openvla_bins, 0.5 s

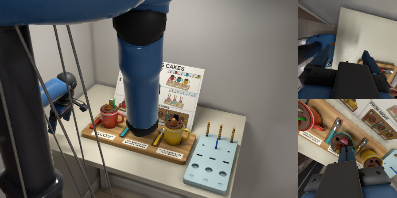R -13 33 1287, -8 78 61, 91 -19 36, 6. L -377 106 1258, -29 77 57, 34 -47 81, 94. Base. Camera 843, 3 -86 -51

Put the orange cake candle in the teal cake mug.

128 129 129 128 128 128 54 128 128 128 128 128 128 254 128 128 128
